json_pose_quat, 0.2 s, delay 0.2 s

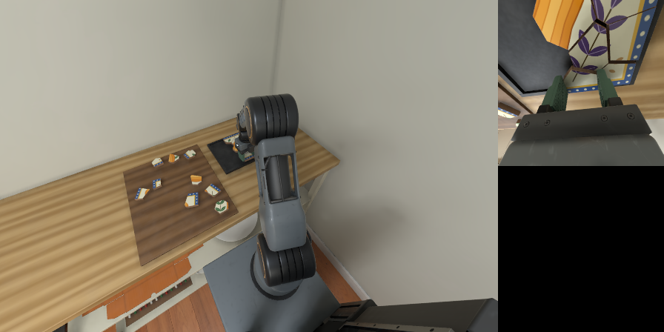R 513 -159 40, 0 0 -100, 4 -100 0, 50. Base. Camera 7 127 646, 56 -33 -76, -51 -86 0
{"arm": {"position": [0.513, -0.159, 0.040], "rotation": [0.001, 1.000, 0.021, -0.001], "gripper": 0.050}, "base": [0.000, 0.000, 0.000]}

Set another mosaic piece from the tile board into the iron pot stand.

{"arm": {"position": [0.512, -0.161, 0.037], "rotation": [-0.003, 1.000, 0.021, 0.001], "gripper": 0.065}}
